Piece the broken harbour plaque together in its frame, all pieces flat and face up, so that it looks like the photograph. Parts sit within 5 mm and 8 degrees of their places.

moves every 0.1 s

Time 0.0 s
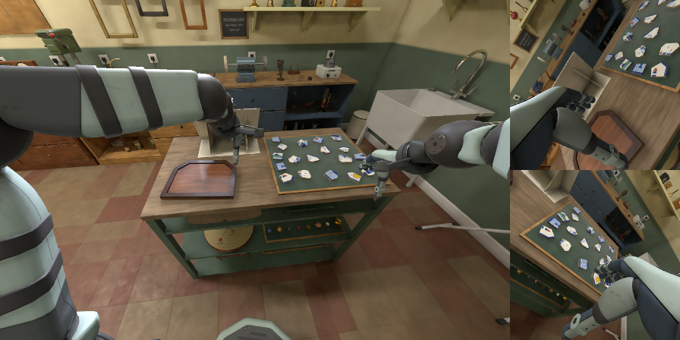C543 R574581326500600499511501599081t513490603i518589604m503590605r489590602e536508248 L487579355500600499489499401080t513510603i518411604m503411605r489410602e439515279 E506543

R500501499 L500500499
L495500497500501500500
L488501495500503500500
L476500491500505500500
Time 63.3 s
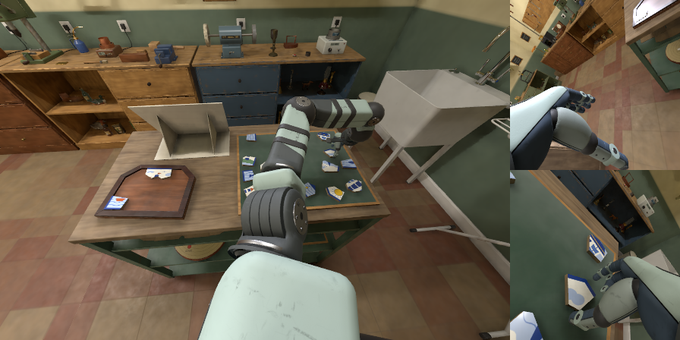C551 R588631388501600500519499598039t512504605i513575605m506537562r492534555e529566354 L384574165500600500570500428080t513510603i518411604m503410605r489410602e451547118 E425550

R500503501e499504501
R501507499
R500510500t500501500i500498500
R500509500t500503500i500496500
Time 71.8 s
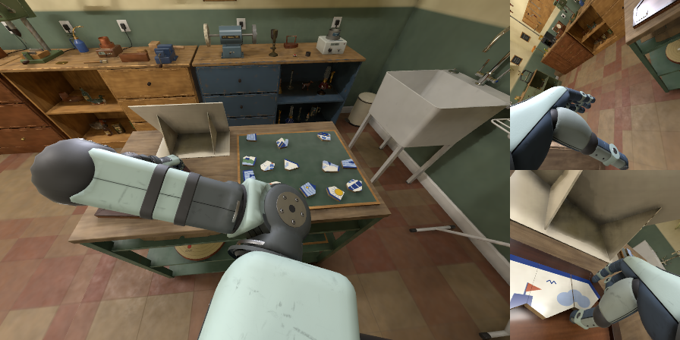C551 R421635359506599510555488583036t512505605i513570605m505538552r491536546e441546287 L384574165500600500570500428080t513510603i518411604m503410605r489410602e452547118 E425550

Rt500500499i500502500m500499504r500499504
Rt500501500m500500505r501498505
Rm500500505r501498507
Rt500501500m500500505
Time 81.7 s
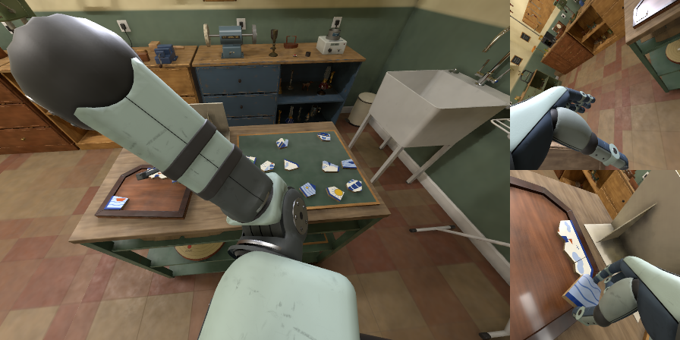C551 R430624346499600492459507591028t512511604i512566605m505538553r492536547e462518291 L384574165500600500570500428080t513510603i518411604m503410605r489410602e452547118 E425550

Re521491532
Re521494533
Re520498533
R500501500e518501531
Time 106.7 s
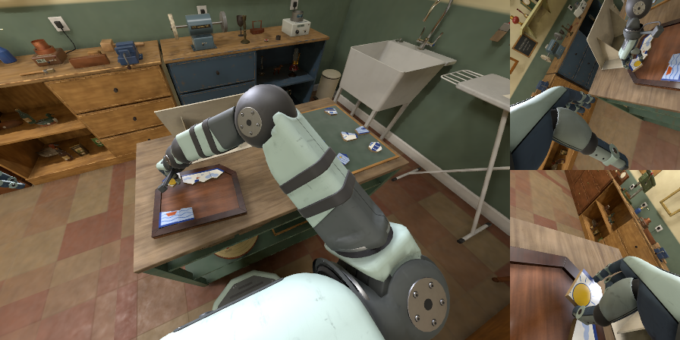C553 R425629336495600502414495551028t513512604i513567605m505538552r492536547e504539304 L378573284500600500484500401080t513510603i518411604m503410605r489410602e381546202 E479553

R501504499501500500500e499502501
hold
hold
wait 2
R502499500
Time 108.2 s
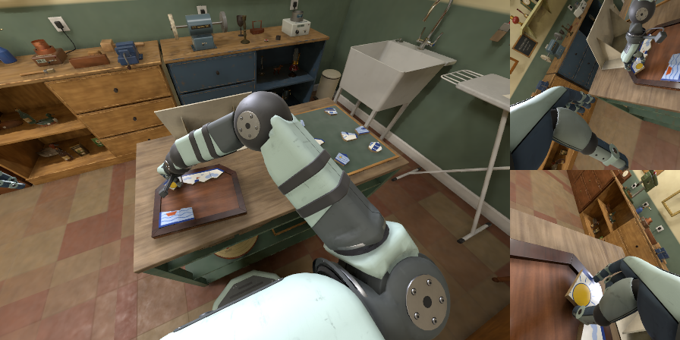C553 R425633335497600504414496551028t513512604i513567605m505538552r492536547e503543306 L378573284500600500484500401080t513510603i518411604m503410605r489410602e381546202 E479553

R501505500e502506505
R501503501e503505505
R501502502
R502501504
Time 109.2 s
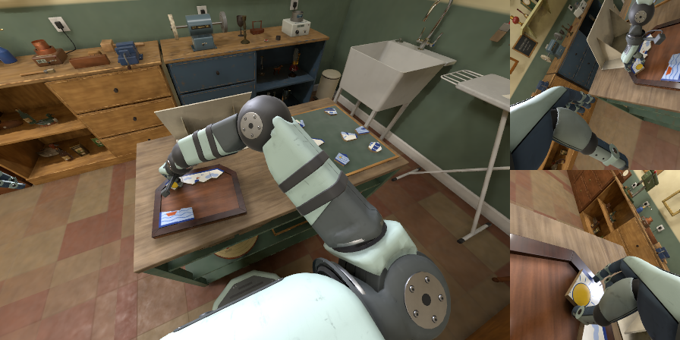C553 R425634337497600504414496551028t513512605i513567605m505538552r492536547e504546308 L378573284500600500484500401080t513510603i518411604m503410605r489410602e381546202 E479553

Rt500499500i500501500
R501501500
Ri500501500
Rt499500500i500501500
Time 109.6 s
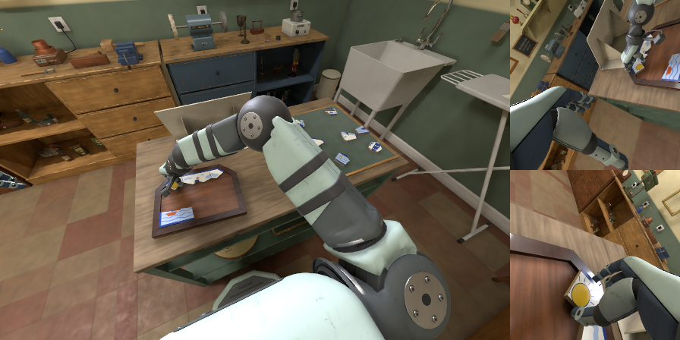C553 R425634337497600504414495551031t513509605i513569605m505538552r492536547e504546308 L378573284500600500484500401080t513510603i518411604m503410605r489410602e381546202 E479553

Rt500498500i500503500
Rt499495500i500504500m500499503r500499502
Rm500499506r500499504
Rt500498500m500499507r500499504
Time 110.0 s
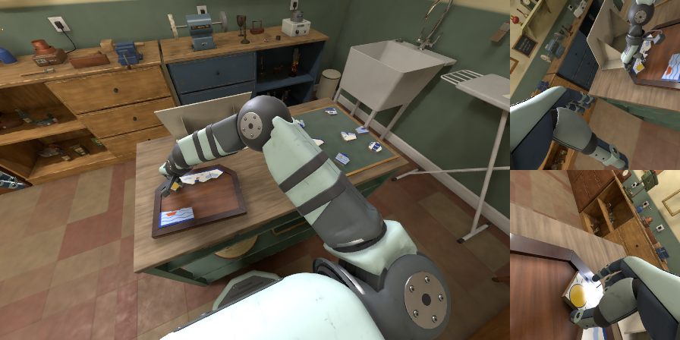C553 R425634337497600504414495551037t513505605i513572605m505537556r492535549e504546308 L378573284500600500484500401080t513510603i518411604m503410605r489410602e381546202 E479553

Rm500499506r500499505
Rm500500504r500499505
hold
hold
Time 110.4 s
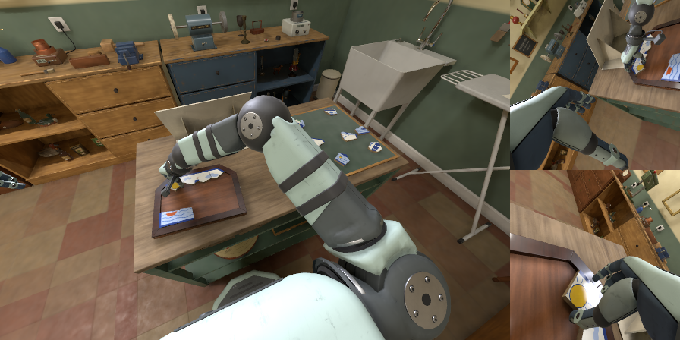C553 R425634337497600504414495551036t513506605i513572605m505537561r492534555e504546308 L378573284500600500484500401080t513510603i518411604m503410605r489410602e381546202 E479553

R502492499m500500501r500500501
R504483499
R512476503499500500500
R525474508498501500500t500499500i500502500
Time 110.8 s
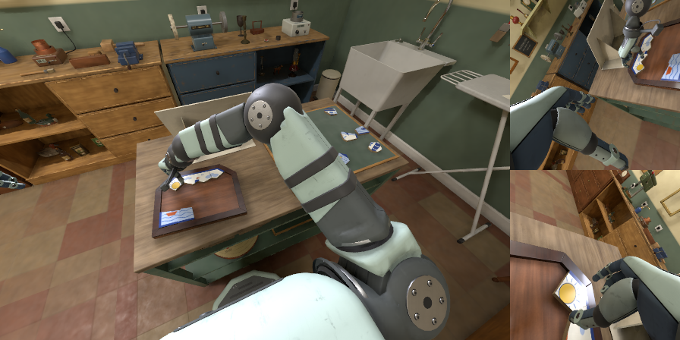C553 R427628337497600504414496551036t513506605i513572605m505536562r492534555e507541307 L378573284500600500484500401080t513510603i518411604m503410605r489410602e381546202 E479553

R542482516499503500500
R556494520499504499500t500498500
R564500518499504499500
R566501514499504500500i500501500
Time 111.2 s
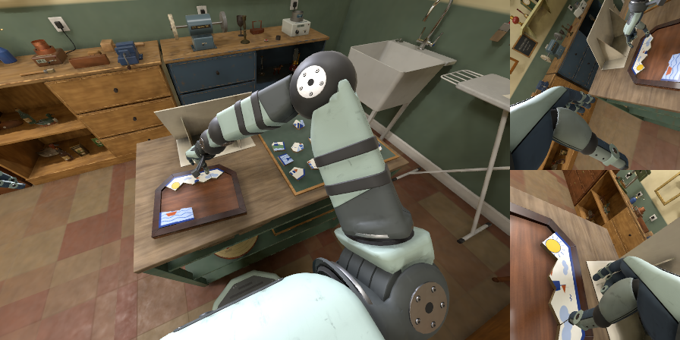C553 R449623345498600502417497555039t513504605i513574605m505536562r492534555e524532311 L378573284500600500484500401080t513510603i518411604m503410605r489410602e381546201 E479553

R566501511499505500500e552490507
R566501508500505500500t500499500i500502500e553492504
R566502506500505500500i500501500e553493500
R566502504499505499500t500499500i500501500e554495495
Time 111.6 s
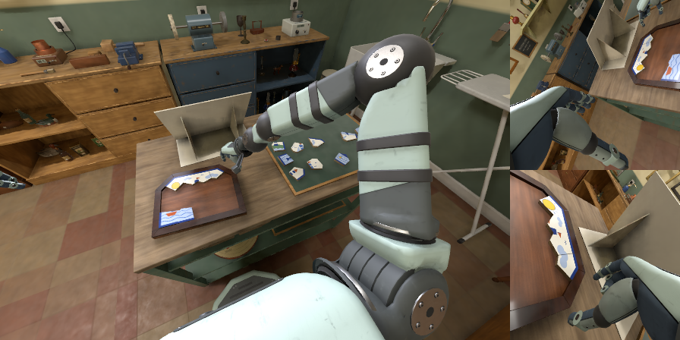C553 R482623349498600502422497562041t513503605i513576605m505536562r492534555e548528313 L378573284500600500484500401080t513510603i518411604m503410605r489410602e381546201 E479553

R567501503499504499500e555498491
R567501502499504499500t500499500i500501500e557500486
R567501501499505499500e557503482
R567502499499505500500i500501500e556506477
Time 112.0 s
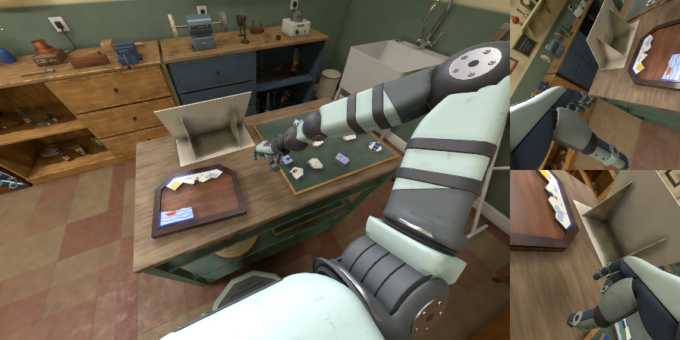C553 R507623350499600501426499567042t513502605i513576605m505536562r492534555e573528307 L378573284500600500484500401080t513510603i518411604m503410605r489410602e380546202 E479553

R566502498499505500500e554508473
R564503498500504499500t500499500i500501500
R556508497500503499500
R545513498499503499500
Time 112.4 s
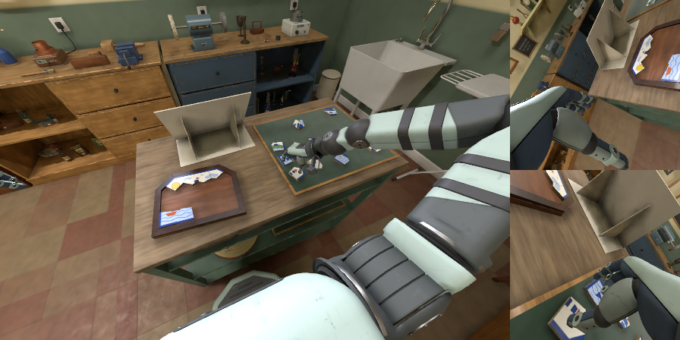C553 R537626349499600501430499572044t513501605i513577605m505536562r492534555e594534295 L378573284500600500484500401080t513510603i518411604m503410605r489410602e380547202 E479553

R528515499
R513515500
R505510500500501500500
hold
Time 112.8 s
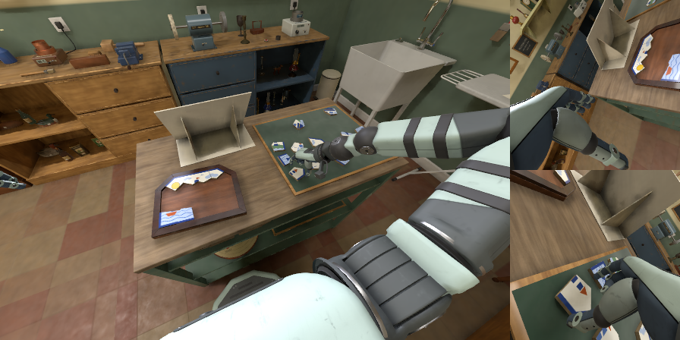C553 R543630349499600500432500573044t513501605i513577605m505536562r492534555e599538293 L378573284500600500484500401080t513510603i518411604m503410605r489410602e380547202 E479553

R500501499
hold
hold
R499505499500500499500
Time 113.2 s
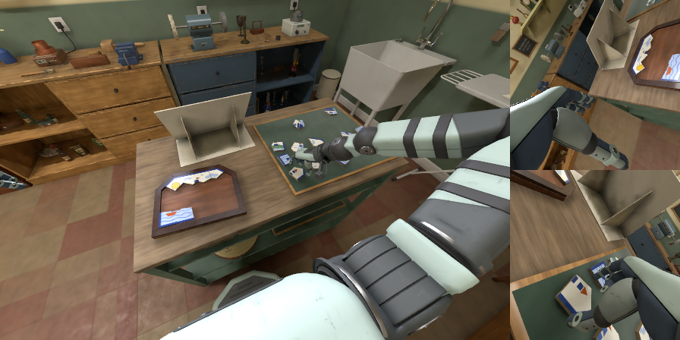C553 R542631349500600500432500573044t513501605i513577605m505536562r492534555e599538293 L378573284500600500484500401080t513510603i518411604m503410605r489410602e380546202 E479553

R498509499
R499511500
R500511500t500501500i500499500
R500509499500501500500t500503500i500497500
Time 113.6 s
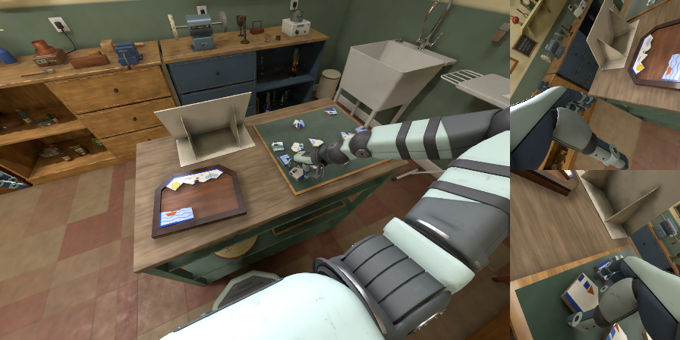C553 R542635349500600500432500573043t513501605i513577605m505536562r492534555e598540296 L378573284500600500484500401080t513510603i518411604m503410605r489410602e380546202 E479553

R500506499t500508501i500492501m500500498r500500498
Rt500501500i500499500m500500501r500500501
Ri500502500m500500501r500500501
Rt500498499i500502499m500500501r500500501
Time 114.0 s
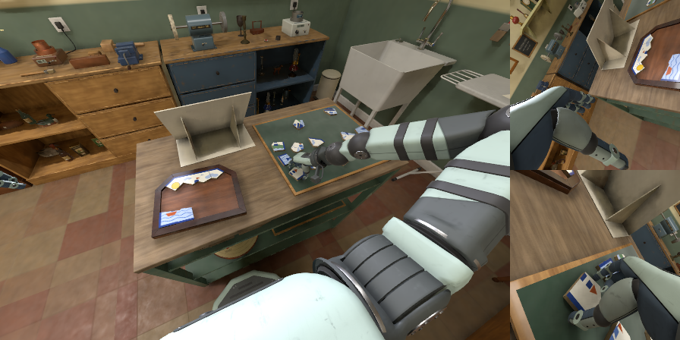C553 R542636349500600500432501574040t513504605i513575606m505536563r492534556e598541297 L378573284500600500484500401080t513510603i518411604m503410605r489410602e380546202 E479553

Rt500503500i500497500
Rt500504500i500496500
Rt500505500i500495500
Ri500496500
Rt500504500i500496500
Rt500502500i500497500
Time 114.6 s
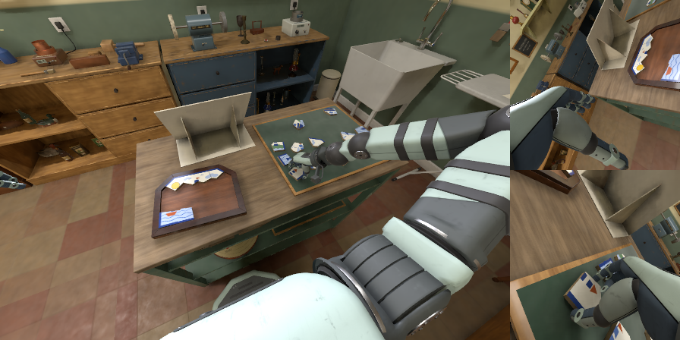C553 R542636349500600500432500574033t513508605i513570605m505536562r492534556e598541297 L378573284500600500484500401080t513510603i518411604m503410605r489410602e380546202 E479553

Rt500506500i501493500m500500498r500500498
Rt500510499i501489499m500500497
Rt500511499r500500497
Rt500513499i500488499m500500497
Rr500500498
Rm500500497r500500498
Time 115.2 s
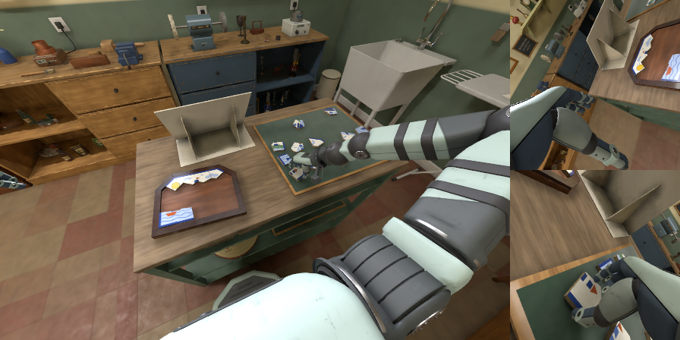C553 R542636349500600500432500574031t513509604i512568606m505537558r492534552e598541297 L378573284500600500484500401080t513510603i518411604m503410605r489410602e380546202 E479553

Rt501512499r500500498
hold
Rm500500497r500500498
hold
hold
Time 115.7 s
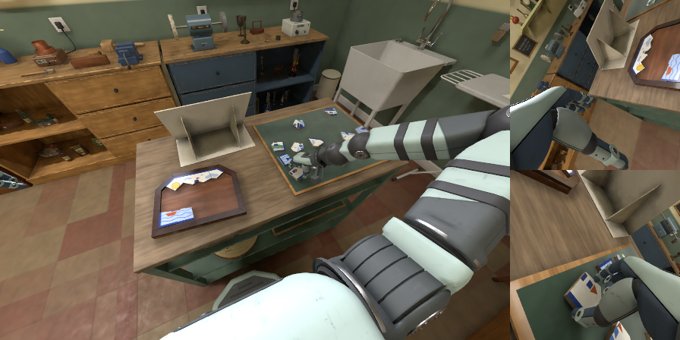C553 R542636349500600500432500574031t513509604i512568606m505537554r492534549e598541297 L378573284500600500484500401080t513510603i518411604m503410605r489410602e380546202 E479553

R500501499m500501498r500501498
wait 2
R501493499500499500500
R500484500499498500500i502488499r500501499e500491492
R492475503500496500500e495486494
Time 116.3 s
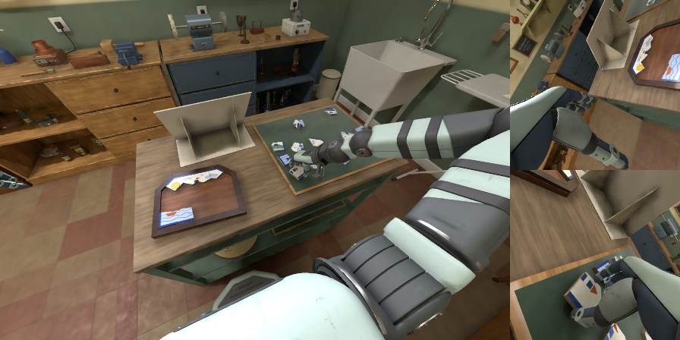C553 R542633349500600499431501573032t513509604i512568606m505538553r492535547e598539295 L378573284500600500484500401080t513510603i518411604m503410605r489410602e380546202 E479553

R482470507500492500500e487483500
R467478514500485499500
R453490519500479498500
R445498518501476499500
